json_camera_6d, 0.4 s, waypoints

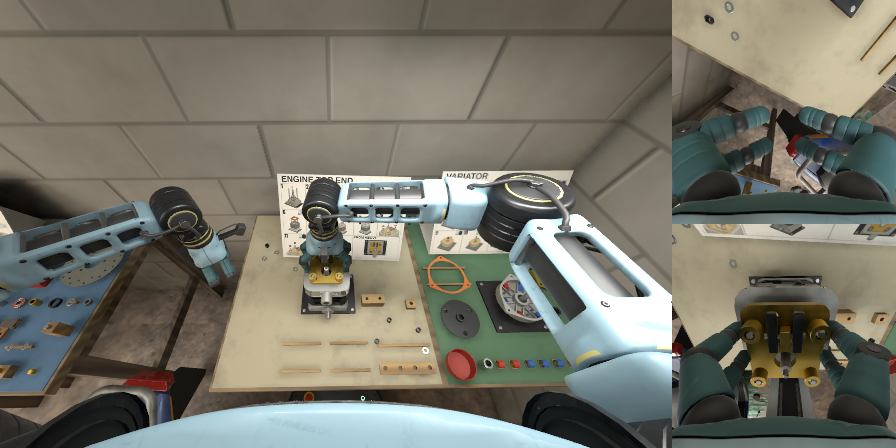R -26 100 583, -1 63 77, 100 0 1, 79, tips 18 -47 131, 19 49 131, -19 49 131, -19 -47 131. L -286 113 574, 0 62 78, 50 68 -54, 24, tips 19 20 109, 19 -20 109, -19 -20 109, -19 19 109. Base. Head 0 52. Camera 1525, 0 -62 -79
{"right": {"position": [-0.026, 0.100, 0.583], "rotation": [-0.012, -0.774, 0.634, 1.000, -0.004, 0.015], "gripper": 0.079, "thumb": [0.018, -0.047, 0.131], "index": [0.019, 0.049, 0.131], "middle": [-0.019, 0.049, 0.131], "ring": [-0.019, -0.047, 0.131]}, "left": {"position": [-0.286, 0.113, 0.574], "rotation": [0.865, -0.393, 0.313, 0.502, 0.678, -0.537], "gripper": 0.024, "thumb": [0.019, 0.020, 0.109], "index": [0.019, -0.020, 0.109], "middle": [-0.019, -0.020, 0.109], "ring": [-0.019, 0.019, 0.109]}, "base": [0.000, 0.000, 0.000], "head": [-0.001, 0.901]}

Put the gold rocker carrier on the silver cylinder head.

{"right": {"position": [-0.026, 0.110, 0.596], "rotation": [-0.012, -0.774, 0.633, 1.000, -0.003, 0.015], "gripper": 0.065, "thumb": [0.018, -0.044, 0.131], "index": [0.019, 0.045, 0.131], "middle": [-0.019, 0.045, 0.131], "ring": [-0.019, -0.043, 0.131]}, "left": {"position": [-0.286, 0.113, 0.574], "rotation": [0.865, -0.393, 0.313, 0.502, 0.678, -0.537], "gripper": 0.024, "thumb": [0.019, 0.020, 0.109], "index": [0.019, -0.020, 0.109], "middle": [-0.019, -0.020, 0.109], "ring": [-0.019, 0.020, 0.109]}, "base": [0.000, 0.000, 0.000], "head": [-0.001, 0.901]}
